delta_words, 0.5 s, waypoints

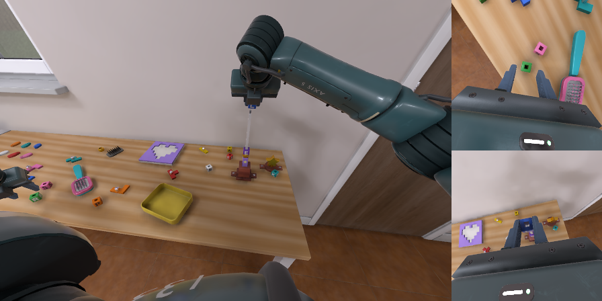R 81 161 451, 12 70 71, 99 -2 -15, 23. L -706 435 330, -29 89 36, 77 0 64, 42. Base. Head 16 38. Camera 496, 0 61 79, 100 0 0

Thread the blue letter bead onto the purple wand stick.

R left 1 down 117 away 12 tipright 1 close 2 L right 0 B500500500
